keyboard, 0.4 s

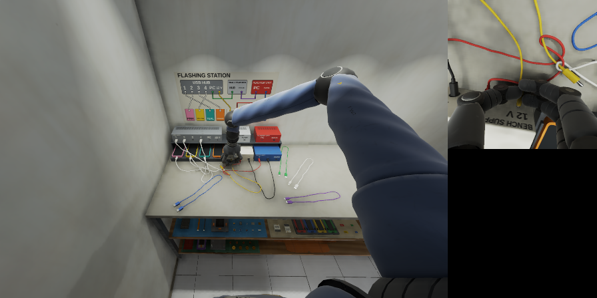R 49 739 723, 0 100 8, -99 1 -15, 0, tips 0 -12 159, 15 3 159, -15 10 160. Base. Camera 760, 0 65 76, 100 0 0

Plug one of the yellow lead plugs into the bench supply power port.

> w6
